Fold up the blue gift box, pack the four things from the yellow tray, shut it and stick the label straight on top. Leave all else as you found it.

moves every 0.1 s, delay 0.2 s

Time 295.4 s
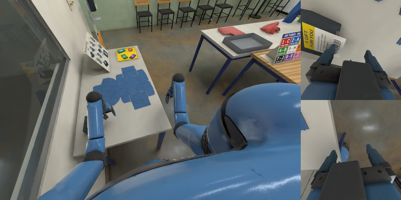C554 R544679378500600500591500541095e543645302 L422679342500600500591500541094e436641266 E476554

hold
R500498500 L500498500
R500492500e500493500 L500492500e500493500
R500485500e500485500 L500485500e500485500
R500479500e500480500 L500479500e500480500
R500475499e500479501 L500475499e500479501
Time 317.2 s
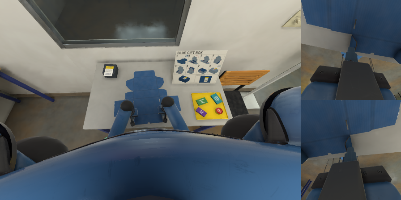C566 R529708315499600500600501509000e555649240 L460708309501600500600499509000e441649231 E494566

R544506526 L452505517
R544506526 L453506516
R542507526 L454507517
R540509527 L455510518
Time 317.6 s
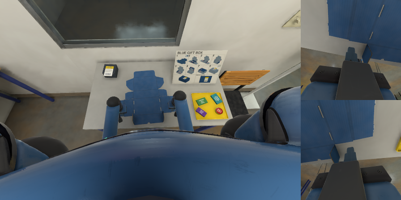C566 R548710325499600500600501509000e551650245 L440710315501600500600499509000e444650235 E494566

R536514530 L458514522
R531518533 L463518526
R525518531 L470518526
R519515526 L477515522
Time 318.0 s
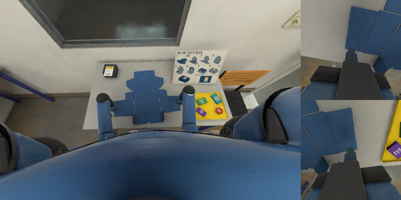C566 R563716338499600500600501509000e552650260 L422716325501600500600499509000e442650248 E494566

R511509514 L487508512
R504502504 L495502503
hold
hold
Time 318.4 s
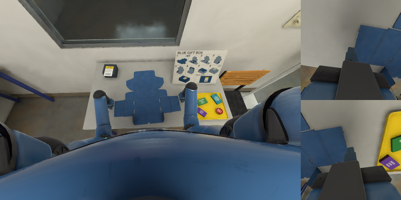C566 R568720345500600500600500509000e554649267 L416720330500600499600500509000e439649255 E494566

hold
hold
R499501501
L500500501
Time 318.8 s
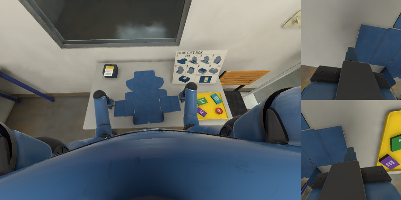C566 R568720345500600500600500509000e554649268 L416720331500600500600500509000e439649256 E494566

hold
hold
hold
hold
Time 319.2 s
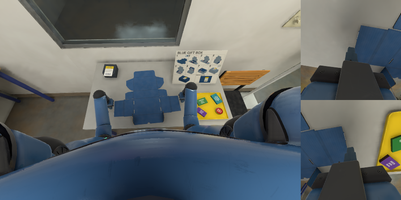C566 R568720345500600500600500509000e554649268 L416720331500600500600500509000e439649256 E494566

R499511500 L501511501
R498521500 L502521502
R498521501 L502522502
R499516501 L502517501
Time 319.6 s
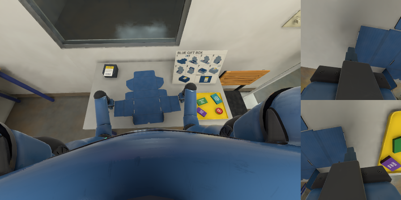C566 R568725345500600500600500509000e554649269 L416725331500600500600500509000e439649257 E494566

R499509500 L502509500
R498504499 L502504500
R495504499 L505504500
R492504498 L508504500
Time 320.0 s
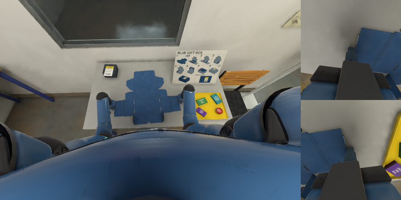C566 R568729347500600501600500509000e554648271 L417729333500600500600500509000e439649259 E494566

R492503498 L507503500
R495502498 L505502500
R495499498 L505499500
R495495498 L505495500
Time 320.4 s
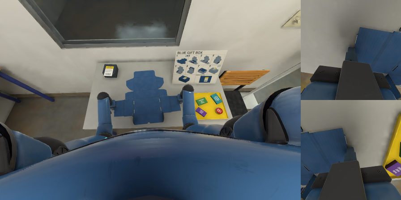C566 R567729346501600500600499509000e553648270 L418729332499600500600501509000e439649258 E494566

R494491499 L505491500
R494490499 L506489499
R493488498 L507488499
R492486498 L508487500
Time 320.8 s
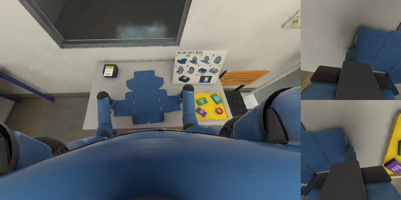C566 R566725346501600500600499509000e553649268 L418725332498600500600502509000e440649257 E494566

R489486498 L511486500
R486485497 L514485500
R484486497 L517486501
R484489497 L516489501
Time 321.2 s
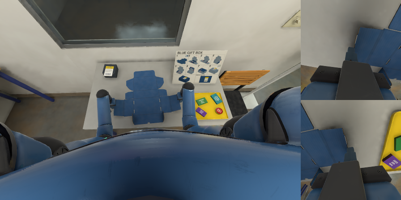C566 R563718346502600501600498509000e553649267 L421718332498600500600502510000e440649256 E494566

R496496498 L504496499
R510504500 L490504498
R517513502 L483513498
R516519502 L484519499
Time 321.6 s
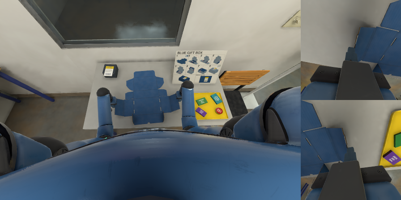C566 R563715345501600500600499509000e553649266 L421715332499600500600501509000e440649255 E494566

R511522500 L489521498
R506521500 L494521499
R501517500 L499518500
R497513500 L503514500
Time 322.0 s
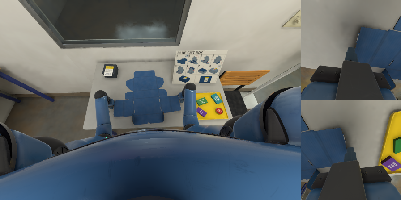C566 R568725345500600500600500509000e554649269 L416725332500600500600500509000e439649257 E494566

R494508499 L506507500
R493502499 L507501501
R494494499 L506494500
R494488499 L506488500
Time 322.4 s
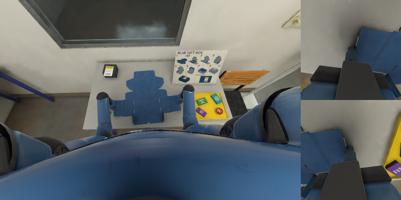C566 R566728345500600500600500509000e554648269 L418728332500600500600500509000e439649258 E494566

R492485498 L508485500
R490485498 L510485500
R488485498 L512485500
R486486498 L514486501
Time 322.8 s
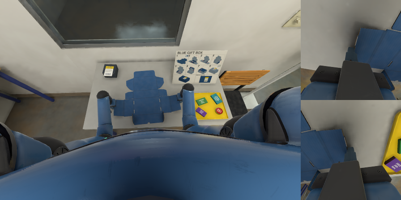C566 R564722345501600500600499509000e553649267 L420722332499600500600501509000e440649256 E494566

R483487497 L517487501
R480488497 L520488502
R477491497 L523491502
R476495497 L524495502
